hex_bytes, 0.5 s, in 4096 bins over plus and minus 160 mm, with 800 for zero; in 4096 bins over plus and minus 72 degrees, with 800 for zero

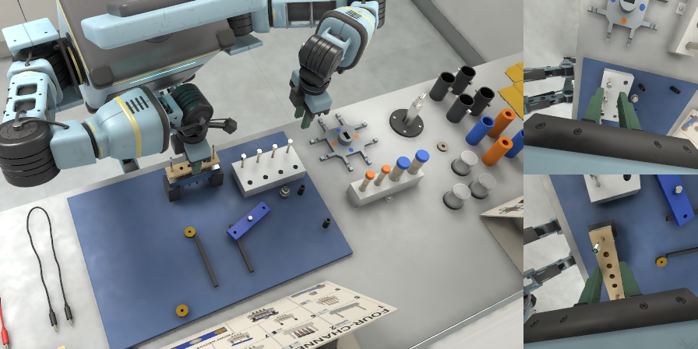R -58 946 606, 1 100 0, 42 -1 -91, 29. L 200 885 715, 0 100 0, 42 0 -91, 24. Base. Camera 1066, 10 85 52, 99 -11 0

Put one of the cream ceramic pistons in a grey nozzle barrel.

7EB8067F27FC7FF8009DC7F4802801800800800C77800800800
